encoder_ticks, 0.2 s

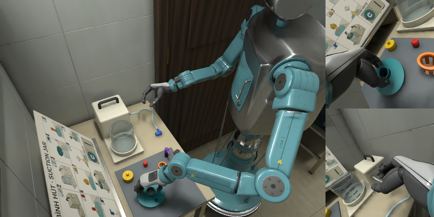R joints 20 10 -40 99 -18 -45 108, 542 -3 920, 47 73 -50, 84 -54 0, 30, tips 15 24 124, 21 70 125, 4 70 126. L joints 16 50 -26 94 30 -51 35, 490 390 818, 0 0 -100, -99 -12 0, 50, tips 15 -14 125, 21 -80 125, 4 -80 125. Torso joints 356. Base. Camera 419 806 1687, 4 -71 -70, -100 -7 1
2270,2161,1590,3170,1845,1541,3281,30,15,24,124,21,70,125,4,70,126,2235,2617,1754,3118,2387,1463,2444,50,15,-14,125,21,-80,125,4,-80,125,356,0,0,2048

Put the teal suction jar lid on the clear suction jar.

2270,2161,1590,3170,1845,1542,3281,31,15,25,124,21,70,125,4,70,126,2231,2603,1749,3096,2374,1482,2442,42,15,-19,125,21,-74,125,4,-76,125,356,0,0,2048
